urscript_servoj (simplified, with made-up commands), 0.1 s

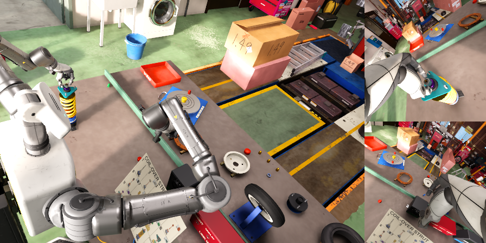R joints 87 44 -54 113 -115 96 -98, 538 -9 1276, 0 9 -100, 100 3 0, 30, tips 14 19 122, 16 82 123, 7 47 80, -11 43 71. L joints 52 127 -106 110 -6 6 109, 362 670 1112, 0 0 -100, -98 -19 1, 16, tips 15 -28 134, 16 -73 135, 7 -47 80, -11 -43 71. Torso joints 872. Base. Camera -43 -613 2171, 54 49 -68, 79 -58 21
right: servoj([1.5137, 0.7689, -0.9456, 1.9806, -2.0012, 1.6835, -1.7133])
right: rq_move(182)
right: set_thumb([0.014, 0.019, 0.122])
right: set_index([0.016, 0.082, 0.123])
right: set_middle([0.007, 0.047, 0.080])
right: set_ring([-0.011, 0.043, 0.071])
left: servoj([0.8990, 2.2120, -1.8503, 1.9263, -0.1033, 0.1030, 1.9102])
left: rq_move(217)
left: set_thumb([0.015, -0.028, 0.134])
left: set_index([0.016, -0.073, 0.135])
left: set_middle([0.007, -0.047, 0.080])
left: set_ring([-0.011, -0.043, 0.071])
set_torso([0.872])
set_base([0.000, 0.000, 0.0000])

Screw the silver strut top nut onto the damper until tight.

right: servoj([1.5138, 0.7691, -0.9455, 1.9814, -2.0014, 1.6835, -1.7127])
right: rq_move(180)
right: set_index([0.016, 0.082, 0.124])
right: set_middle([0.007, 0.047, 0.079])
left: servoj([0.5962, 2.2255, -1.6008, 2.0476, 0.0063, -0.1543, 2.1079])
left: set_ring([-0.011, -0.044, 0.071])
set_base([0.000, 0.000, -0.0003])
